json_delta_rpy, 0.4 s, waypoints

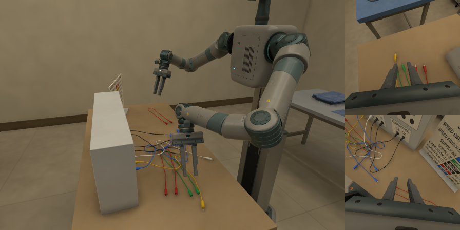R 500 -385 238, 32 18 -93, 47 -88 -1, 34. L 540 299 102, 10 55 -83, 98 -19 -1, 34. Base. Camera 826 901 646, -30 -87 -40, -95 32 1

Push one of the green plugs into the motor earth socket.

{"right": {"position": {"x": -7.2, "y": -32.9, "z": 6.7}, "rotation": {"roll": -0.7, "pitch": 0.8, "yaw": 1.6}}, "left": {"position": {"x": 2.6, "y": 4.5, "z": -30.8}, "rotation": {"roll": 1.3, "pitch": -0.4, "yaw": 7.5}}, "base": {"forward": 0.1, "left": 0.7, "turn_left": 0.0}}
